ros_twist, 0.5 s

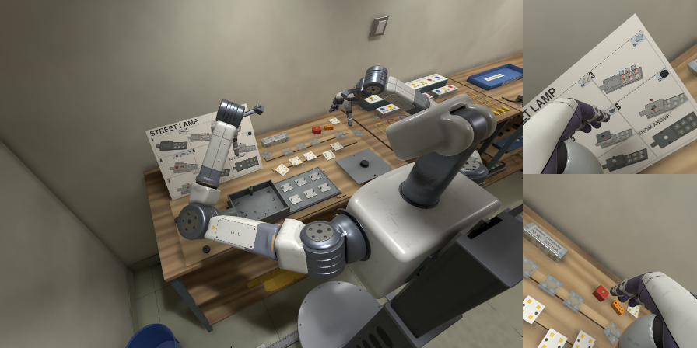R 552 -217 244, 0 0 -100, 100 0 0, 96, tips 15 -12 123, 21 106 124, 4 106 125, -13 107 122, -28 104 102. L 601 251 246, 0 0 -100, -100 0 0, 96, tips 15 12 123, 21 -106 124, 4 -106 125, -13 -107 122, -28 -104 102. Base. Camera -124 450 854, 63 -28 -72, -44 -90 -4

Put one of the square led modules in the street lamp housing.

right_twist: {linear: {x: 0.000, y: 0.000, z: 0.000}, angular: {x: 0.00, y: 0.00, z: 0.00}}
right_gripper: {position: 0.096}
right_thumb: {thumb_x: 0.000, thumb_y: 0.000, thumb_z: 0.000}
right_index: {index_x: 0.000, index_y: 0.000, index_z: 0.000}
right_middle: {middle_x: 0.000, middle_y: 0.000, middle_z: 0.000}
right_ring: {ring_x: 0.000, ring_y: 0.000, ring_z: 0.000}
right_little: {little_x: 0.000, little_y: 0.000, little_z: 0.000}
left_twist: {linear: {x: 0.000, y: 0.000, z: 0.000}, angular: {x: 0.00, y: 0.00, z: 0.00}}
left_gripper: {position: 0.096}
left_thumb: {thumb_x: 0.000, thumb_y: 0.000, thumb_z: 0.000}
left_index: {index_x: 0.000, index_y: 0.000, index_z: 0.000}
left_middle: {middle_x: 0.000, middle_y: 0.000, middle_z: 0.000}
left_ring: {ring_x: 0.000, ring_y: 0.000, ring_z: 0.000}
left_little: {little_x: 0.000, little_y: 0.000, little_z: 0.000}
cmd_vel: {linear: {x: -0.004, y: -0.205}, angular: {z: 0.317}}
